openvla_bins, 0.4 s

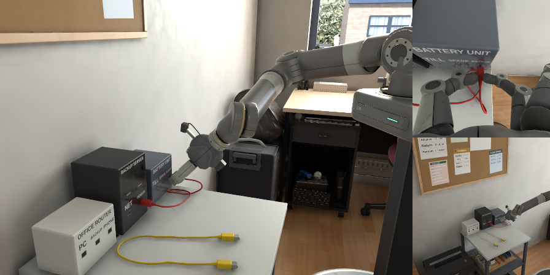R -87 117 1027, -65 59 48, 35 -33 88, 9, tips 0 -19 157, 30 127 155, 0 14 159, -30 124 157. Base. Camera 468, 1 -95 -30

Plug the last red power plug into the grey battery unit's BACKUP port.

126 128 129 128 127 127 0 128 128 128 128 128 128 128 128 128 128 128 128 128 128 128
